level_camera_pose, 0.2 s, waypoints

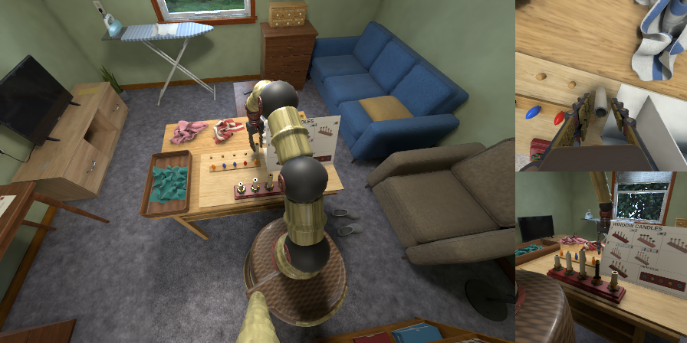R -2 841 694, 7 99 -14, 89 0 45, 41. Camera 925, 0 86 52, 100 0 0
R500710423507599486589500545041

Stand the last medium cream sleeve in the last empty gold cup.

R500710423507599486589500545013
